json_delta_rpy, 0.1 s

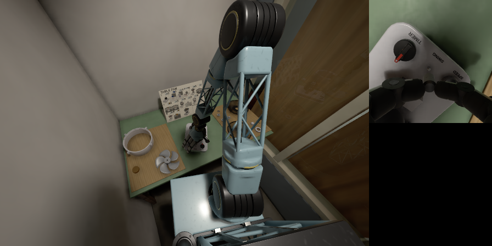R 462 27 873, -2 3 -100, -41 91 4, 11, tips 0 -19 158, 30 95 176, 0 15 161, -30 95 176. Base. Camera 15 191 1700, 61 -10 -78, -16 -99 0

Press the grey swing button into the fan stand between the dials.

{"arm": {"grip": 0.00}}
